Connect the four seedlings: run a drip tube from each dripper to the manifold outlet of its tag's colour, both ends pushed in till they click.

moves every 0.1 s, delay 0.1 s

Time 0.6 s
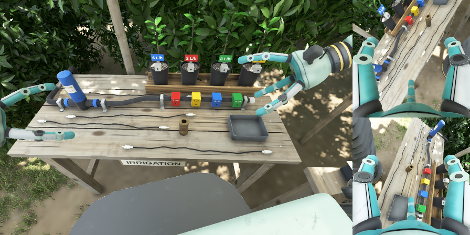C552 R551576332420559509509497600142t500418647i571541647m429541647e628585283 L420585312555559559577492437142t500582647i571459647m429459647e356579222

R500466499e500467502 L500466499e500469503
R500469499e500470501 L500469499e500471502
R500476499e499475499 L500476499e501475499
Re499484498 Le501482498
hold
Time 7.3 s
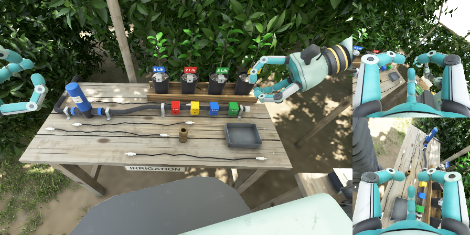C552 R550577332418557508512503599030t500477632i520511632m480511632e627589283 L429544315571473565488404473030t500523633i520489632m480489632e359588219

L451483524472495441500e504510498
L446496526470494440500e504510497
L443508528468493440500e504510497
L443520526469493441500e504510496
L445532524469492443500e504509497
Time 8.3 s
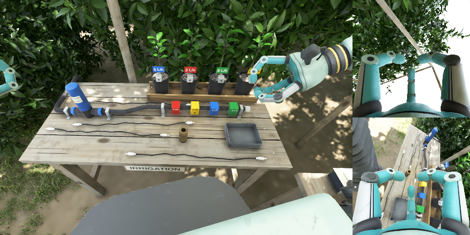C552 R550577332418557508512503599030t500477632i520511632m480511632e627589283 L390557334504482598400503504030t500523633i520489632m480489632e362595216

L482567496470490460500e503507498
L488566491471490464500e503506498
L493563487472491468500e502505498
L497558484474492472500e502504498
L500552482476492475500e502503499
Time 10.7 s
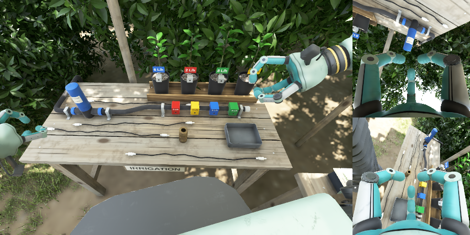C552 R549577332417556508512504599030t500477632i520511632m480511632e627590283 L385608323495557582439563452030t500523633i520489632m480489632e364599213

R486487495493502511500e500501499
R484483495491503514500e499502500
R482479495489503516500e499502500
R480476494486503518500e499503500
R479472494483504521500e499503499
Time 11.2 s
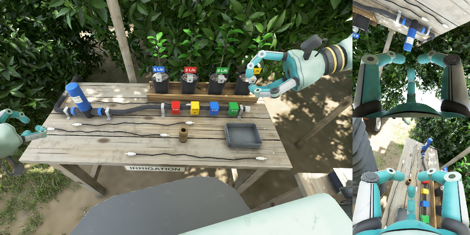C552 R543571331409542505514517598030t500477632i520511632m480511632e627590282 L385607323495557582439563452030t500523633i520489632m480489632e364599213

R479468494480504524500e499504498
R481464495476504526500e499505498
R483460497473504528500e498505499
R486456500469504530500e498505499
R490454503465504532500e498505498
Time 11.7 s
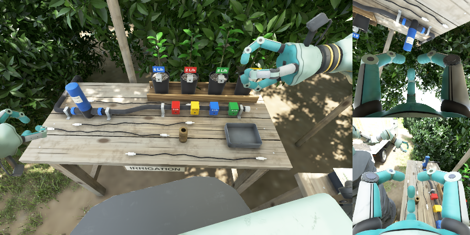C552 R535557329401513502508548587030t500477632i520511632m480511632e627591282 L385607323495557582439563452030t500523633i520489632m480489632e364599213

R494453507461503533500e498506498
R499454513456502534500e498506498
R505456519453501535500e498507498
R510461526449501536500e498507497
R515468533446500537500e498507497
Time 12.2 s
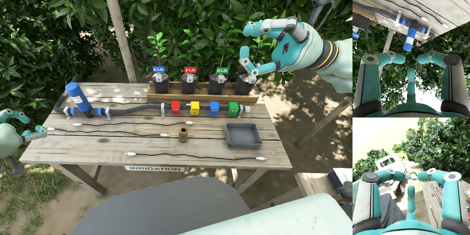C552 R534539334404473510481584550030t500477632i520511632m480511632e626593281 L385608323495557582439563452030t500523633i520489632m480489632e364599213

R519476539443499537500e498507497
R522487545441498538500e498507497
R523499549440498538500
R524512551439498538500
R523526551438498537500
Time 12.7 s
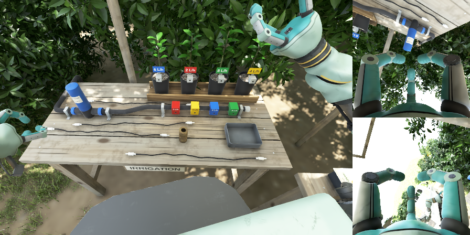C552 R541531351424449540439577483030t500477632i520511632m480511632e626595279 L385608323495557582439563452030t500523633i520489632m480489632e364599213

R521538549439499535500
R519548544440500533500
R516556537442502531500
R513562530445504528500
R511565522448506525500
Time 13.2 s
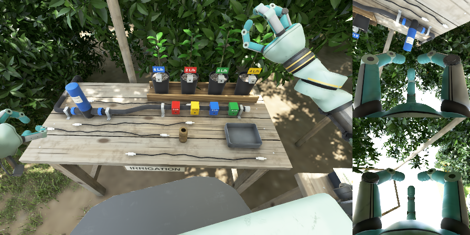C552 R549545368443463573418519445030t500477632i520511632m480511632e626597278 L385607323495557582439563452030t500523633i520489632m480489632e364599213

R509566514452507522500
R507565507455508519500e498503500
R506564500458508516500e498503500
R505561495460508514500e498502501
R504558490463508511500e499502501
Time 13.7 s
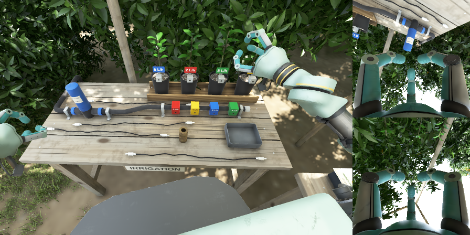C552 R553574375456505590418458462030t500477632i520511632m480511632e625599277 L385608323495557582438563452030t500523633i520489632m480489632e364599213

R504554486466508509500e499501501
R504549484469508507500e499501502
R504544482472507506500e500501501
R503539481476507504500e499501501
R503533482479506503500e499501501
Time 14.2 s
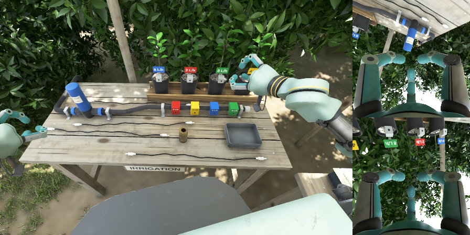C552 R554595370463538584422438493030t500477632i520511632m480511632e625599277 L385608323495557582439563452030t500523633i520489632m480489632e364599213

R503528483482505502500e499500501
R503522485485504501500e499500502
R502517487489503501500
R502512490492503500500
R501507494495502500500
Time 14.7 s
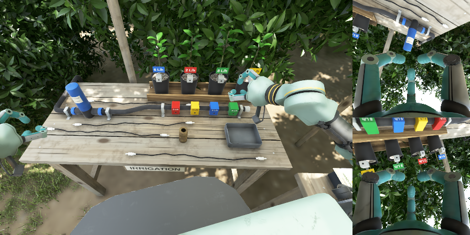C552 R555606364466555577423437511030t500477632i520511632m480511632e625600277 L385608323495557582439563452030t500523633i520489632m480489632e364599213

R501503496
hold
hold
hold
B502497497
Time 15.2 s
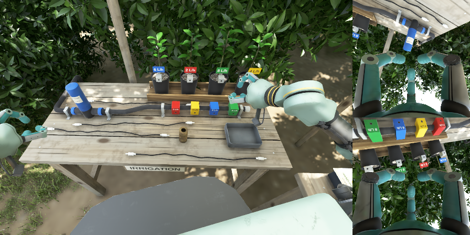C552 R556607363468557575423437515030t500477632i520511632m480511632e625599277 L385608323495557582439563452030t500523633i520489632m480489632e364599213

B507488491
B513475482
B520462472
B525451464
B528444459
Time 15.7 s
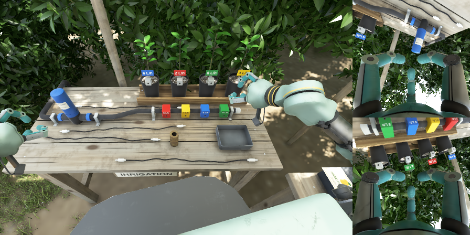C551 R557607365468557575423438515030t500477632i520511632m480511632e625599279 L387608324495557582439563452030t500523633i520489632m480489632e365599213

B529440457
B530440457
B528444459
B525451463
B520460470
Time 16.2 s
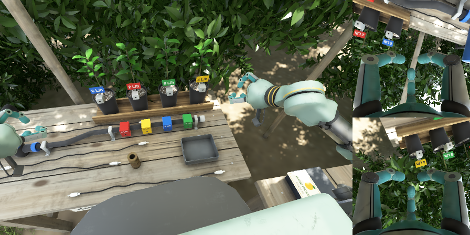C552 R555608363467558575424437515030t500477632i520511632m480511632e624599275 L385607322494558582438562452030t500523633i520489632m480489632e363599212

B515471478
B508484488
hold
hold
hold
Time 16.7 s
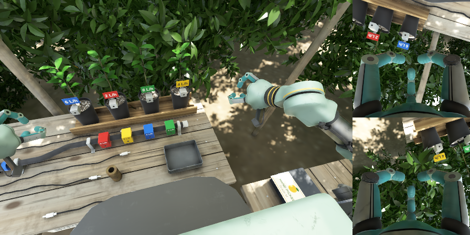C552 R555607363467557575423437514030t500477632i520511632m480511632e624599276 L385607322494557582439563452030t500523633i520489632m480489632e363599212

hold
hold
hold
hold
hold
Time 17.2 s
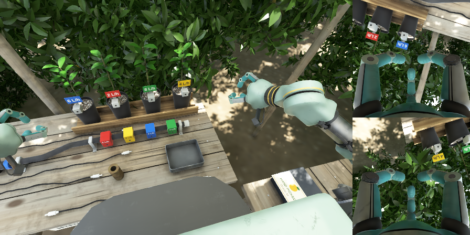C552 R555608363468558575423437515030t500477632i520511632m480511632e624599276 L385608323495557582439563452030t500523633i520489632m480489632e364599213

hold
hold
hold
hold
hold
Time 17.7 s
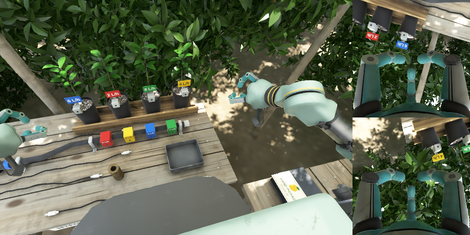C552 R556607363468557575423438515030t500477632i520511632m480511632e625599277 L385608323495557582439563452030t500523633i520489632m480489632e364599214

L508503497497501501500t500505500i505497500m495497500
L516507494493502502500t500511503i511493505m489493505
L529514490487504503500t500511504
L538519488483506505500t500507503
L546524486479507506500
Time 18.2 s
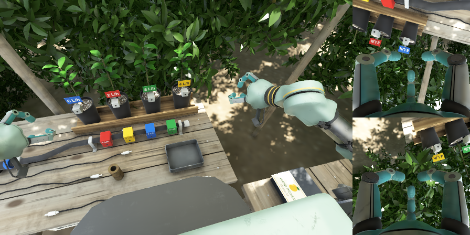C552 R556607363468557575423438515030t500477632i520511632m480511632e625599277 L391610321495563577436558449052t500534636i529483637m471483637e364598216

L550526485477508506500
L552527485476508506500i501500500m499500500
L552527485476509506500
L552528485476509507500e518508566
L552528484476509507500t500501501e521505566
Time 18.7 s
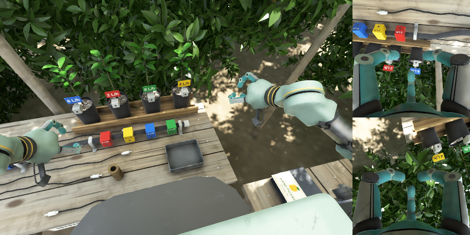C552 R555607363468557575423438515030t500477632i520511632m480511632e625599277 L409622315497583556427536442055t500535637i531482637m469482637e364598234

L553528485476508507500e524501568
L552527485476508507500e526496567
L549527486478508507500
L544527487479507506500
L536527489483506505500
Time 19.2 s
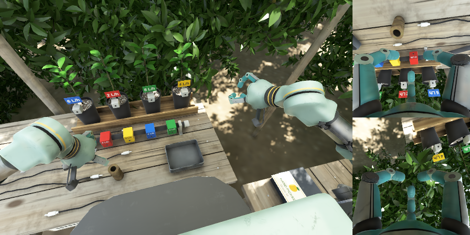C552 R555608363468557575423437515030t500477632i520511632m480511632e625599276 L431634309493596526418509443056t500536638i531482637m469482637e375599263

L527527491487504503500
L516524493
L508520495496501501500
L502513497
hold
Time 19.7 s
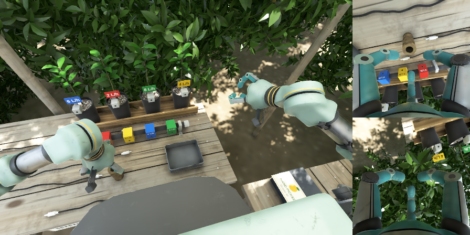C552 R555608363468557575423437515030t500477632i520511632m480511632e624599276 L437643306490598515416500446056t500536638i531482637m469482637e381601269

L500503499
hold
hold
hold
hold
L500509500500500499500e506516492
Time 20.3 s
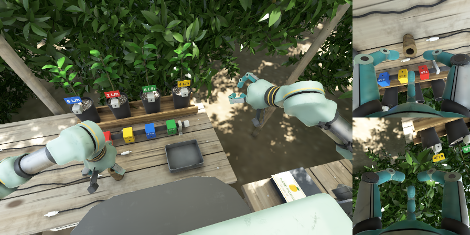C552 R555608363468557575423437515030t500477632i520511632m480511632e625599276 L438645306490598514416500446056t500536638i531482637m469482637e382603269

L500521502
L501532502
L500536502
L500533500
L499529500501500500500
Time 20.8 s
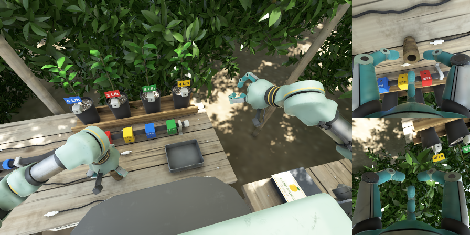C552 R555607363468557575423437515030t500477632i520511632m480511632e625599276 L438655307491599514416500446056t500536638i531482637m469482637e386613262

L499523499e511521482
L499517499e509517486
hold
hold
L500501499
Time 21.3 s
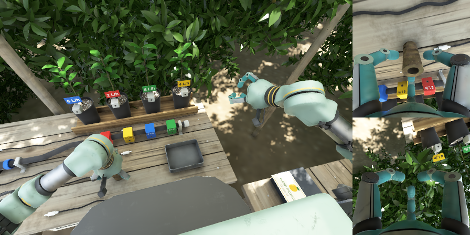C552 R555607363468557575423437515030t500477632i520511632m480511632e625599276 L438662307491599515416500446056t500536638i531482637m469482637e388619258

hold
hold
hold
Lt500498498i496502495m504502495
Lt500495495
Li496502496m504502496
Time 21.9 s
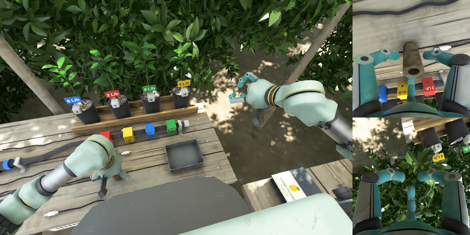C552 R555607363468557575423437515030t500477632i520511632m480511632e625599277 L438662307491598515416500446049t500533635i528484634m472484634e389619257

Li496502499m504502499
Li496503500m504503500
Lt500499500i496503500m504503500
Lt500498500i496503500m504503500
Lt500497500i496502500m505502500
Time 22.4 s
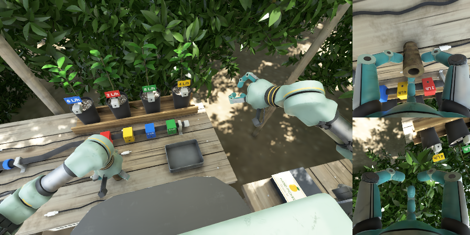C552 R555607363468557575423437515030t500477632i520511632m480511632e625599276 L438662307491598515416500446040t500531633i523487633m477487633e389619257

Li496502500m501500500
Lt500497499i498501499m502501499
Lt500495498i495503497m505503497
Lt500494498i494503496m507505496
L500497499
L500491499t500495498
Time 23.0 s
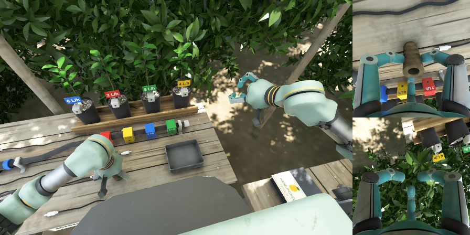C552 R555607363468557575423437515030t500477632i520511632m480511632e625599276 L438662307491599515416500446035t500528633i521488632m479488632e389619257

L499482498
L498468498
L494457497
L481455492e473463511
L465460486t500494497i493505496m508505496e465465491
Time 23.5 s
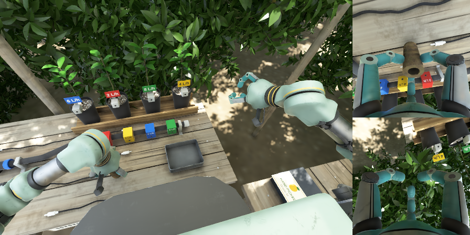C552 R555607363468557575423437515030t500477632i520511632m480511632e625599276 L437653307491598515416501446035t500528633i521488632m479488632e386613262

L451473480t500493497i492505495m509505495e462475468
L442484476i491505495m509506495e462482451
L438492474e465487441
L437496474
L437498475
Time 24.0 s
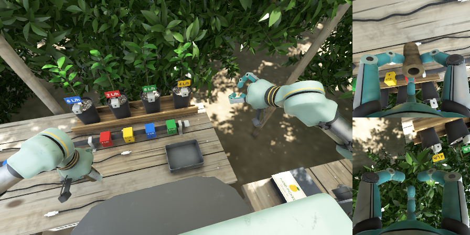C552 R556607363467557575423437515030t500477632i520511632m480511632e625599277 L417644299491599515416501446035t500528633i521488632m479487632e370602246

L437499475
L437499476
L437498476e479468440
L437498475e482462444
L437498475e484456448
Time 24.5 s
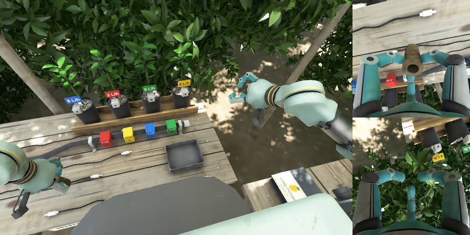C552 R556607363468557575423437515030t500477632i520511632m480511632e625599277 L393644290492599515416501446025t500524631i516491630m484491630e360592222

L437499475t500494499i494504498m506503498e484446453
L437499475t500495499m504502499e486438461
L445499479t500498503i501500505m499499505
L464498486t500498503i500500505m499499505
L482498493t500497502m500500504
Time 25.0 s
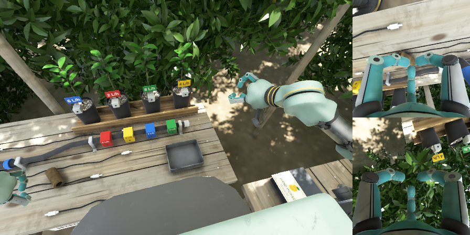C552 R556607364468557575423438515030t500477632i520511632m480511632e625599277 L371645282491599515416501446015t500518632i512493632m488493631e355570208

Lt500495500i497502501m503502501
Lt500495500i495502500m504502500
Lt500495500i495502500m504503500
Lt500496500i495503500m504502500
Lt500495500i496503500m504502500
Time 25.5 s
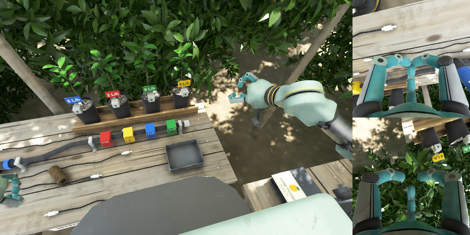C552 R556608363468557575423438515030t500477632i520511632m480511632e625599277 L369645281491598515416501446003t500511632i507496633m492495633e355568207

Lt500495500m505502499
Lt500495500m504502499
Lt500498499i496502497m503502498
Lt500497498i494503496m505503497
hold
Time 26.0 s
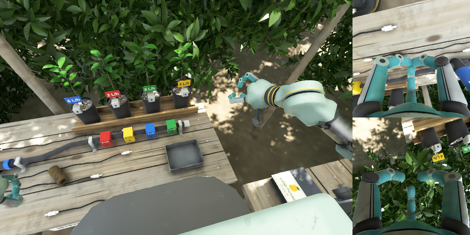C552 R556607363468557575423438515030t500477632i520511632m480511632e625599277 L369645281491599515416501446000t500508633i506496634m493496634e355568207

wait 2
Lt500497498
hold
L501500501501498500500t500501499i498501498m502501498
L504501504502495501500t500512502i511494502m490494502
L507503508504490501500t500524505i523487504m478487504
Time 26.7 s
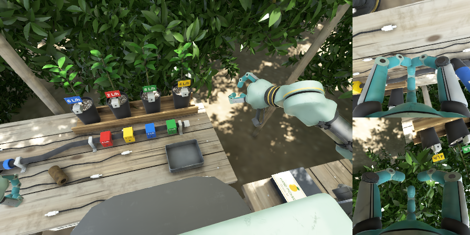C552 R556607363468557575423438515030t500477632i520511632m480511632e625599277 L369645281491598515416501445000t500509633i506496634m493496634e355568207

L510505512506485502500t500526505i525486504m476486505
L512507514508481502500i517490502
L514508516509479502500m492495501
L515509518510478502500t500502500
L515509519510477503500
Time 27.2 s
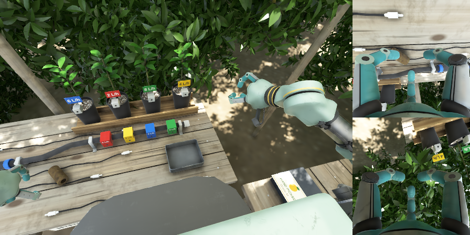C552 R556607363468557575423438515030t500477632i520511632m480511632e625599277 L373647286485597521430504429057t500537639i531482638m469482639e357578209

L515509519510477503500
L516509520510477503500
L515509519510477502500
L515509520510477502500
L515508519509477502500
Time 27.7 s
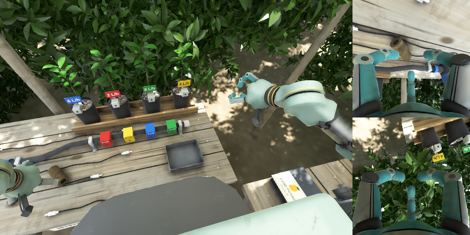C552 R556607363468557575423438515030t500477632i520511632m480511632e625599277 L378651294475593527453512412058t500537638i532482638m468482639e362594214

L514507517509479502500
L512506515508482502500
L510506512506485502500
L507504509505488502500
L505502506503492501500
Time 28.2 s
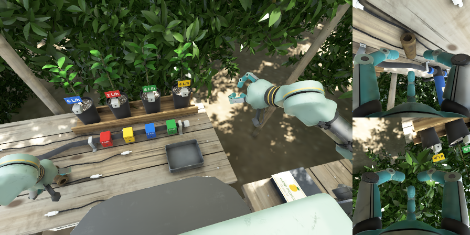C552 R556608363468557575423437515030t500477632i520511632m480511632e625599277 L383654301465589528478522405058t500537638i532482638m468482639e370609223

L503501503502495501500
L502500502501497500500
L501500501501498500500
hold
hold
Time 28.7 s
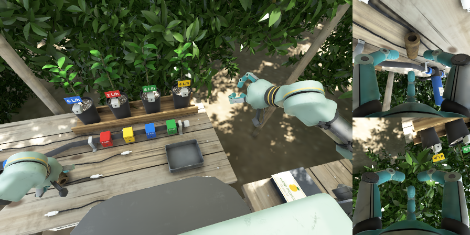C552 R556607363468557575423437515030t500477632i520511632m480511632e625599277 L383655302463588528483523404058t500537638i532482638m468482639e371611225

L501499499
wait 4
L499498500499503500500
L498498500498508500500
L496498501497514500500
L495498501496519500500
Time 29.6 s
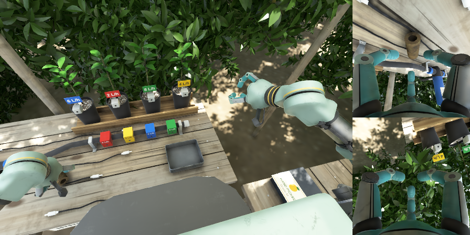C552 R555608363468557575423437515030t500477632i520511632m480511632e625599277 L383655303464589529477522405058t500537638i532482638m468482639e371610224

L493497502494522500500
L493497502494525499500e490484495
L493497503493526499500
L493497503494526499500
L493497503494526499500
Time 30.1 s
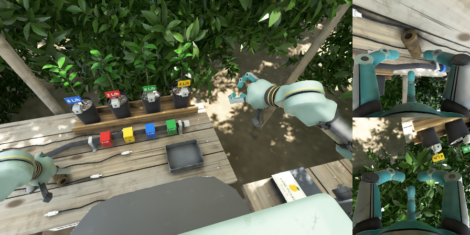C552 R556607363468557575423437515030t500477632i520511632m480511632e625599277 L381655304475592531449515415058t500537638i532482638m468482639e366604222

L493497503494526499500
L493497503493526499500
L494497503493526500500
L494497503493526500500
L494497503494526500500
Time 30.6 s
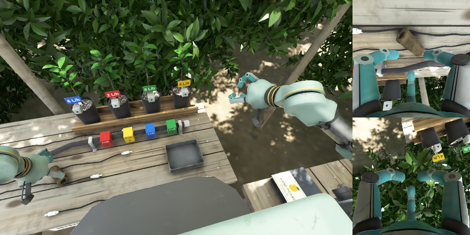C552 R556608363468557575423438515030t500477632i520511632m480511632e625599277 L379654306486594530423508437058t500537638i532482638m468482639e363598222

L493497503494526499500
L493497503494526499500
L494497504493526499500
L494497504493526499500
L494497504493526500500
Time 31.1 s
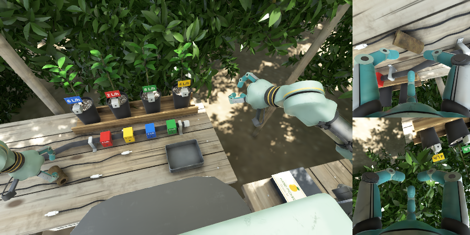C552 R556607363468557575423437515030t500477632i520511632m480511632e625599277 L377653307495597525408505462058t500537638i532482638m468482639e362595223

L494497504494526500500e502502514
L494497503494526500500e503504515
L494497503493526499500
L494497503493526499500
L494497504493526499500
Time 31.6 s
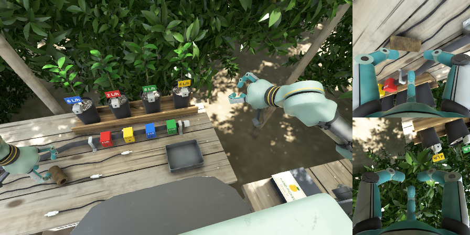C552 R556608363468557575423438515030t500477632i520511632m480511632e625599277 L375653308503599516400504495058t500537638i532482638m468482639e362595228

L495497504494526500500
L494497504494526500500
L494497504494526500500
L494497504493526499500
L495497504493525499500
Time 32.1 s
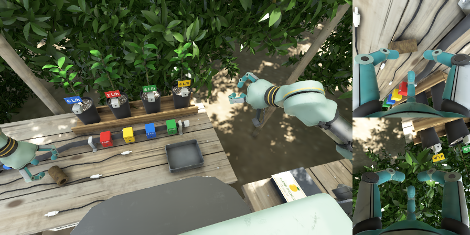C552 R556607363468557575423438515030t500477632i520511632m480511632e625599277 L372652310508600505406506532058t500537638i532482638m468482639e363595237

L495497503494523500500
L497497502495520500500
L497497502496516500500
L498498501497511500500
L498499500498507500500
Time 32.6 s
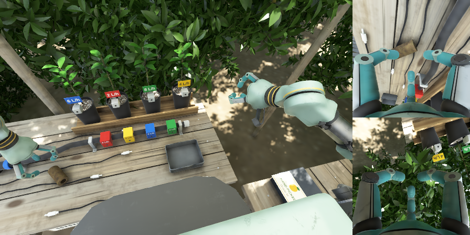C552 R556607363468557575423438515030t500477632i520511632m480511632e625599276 L371652311509600496416510554058t500537638i532482638m468482639e365595242

L499498500499504500500
L499498499500503500500
L500498499500502500500
L500499499
hold
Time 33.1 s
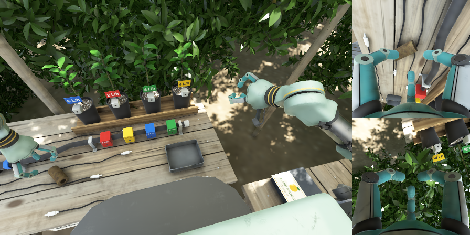C552 R556607363468557575423438515030t500477632i520511632m480511632e625599276 L370652311509599494420510558058t500537638i532482638m468482639e365595244

hold
Lt500499505i498501503m501501503
Lt500495507
Lt500493505i499501503m501500503
Lt500489502i502499503m498499503
Lt500487500i503498503m497498503
